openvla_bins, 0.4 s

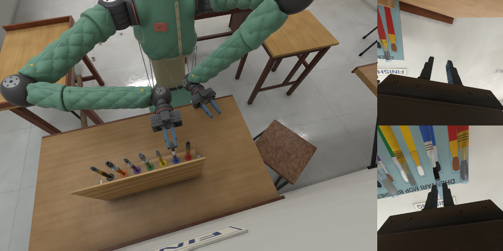R -58 67 620, 25 86 -44, 97 -22 11, 13. L 115 -54 786, 50 75 -43, 87 -45 21, 32. Base. Camera 807, 0 -45 -89

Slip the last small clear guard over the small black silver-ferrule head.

129 142 154 128 128 128 26 128 128 128 128 128 128 73 128 128 128
